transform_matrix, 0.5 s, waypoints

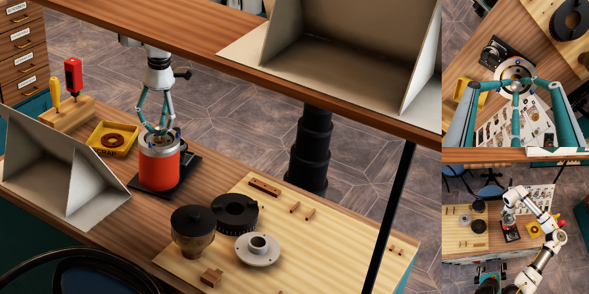R 541 -258 1031, 0 0 -100, 96 26 0, 20, tips 0 -15 199, 15 9 199, -13 9 199. Base. Camera 1653 625 1991, -70 -42 -58, -55 83 6
matrix: -0.263 0.965 0.000 0.541 0.965 0.263 0.001 -0.258 0.001 0.001 -1.000 1.031; gripper: 0.020; thumb: 0.000 -0.015 0.199; index: 0.015 0.009 0.199; middle: -0.013 0.009 0.199
base: 0.000 0.000 0.000

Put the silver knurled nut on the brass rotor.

matrix: -0.263 0.965 0.000 0.541 0.965 0.263 0.001 -0.257 0.001 0.001 -1.000 1.019; gripper: 0.004; thumb: 0.000 -0.005 0.196; index: -0.001 0.001 0.193; middle: 0.000 0.003 0.194
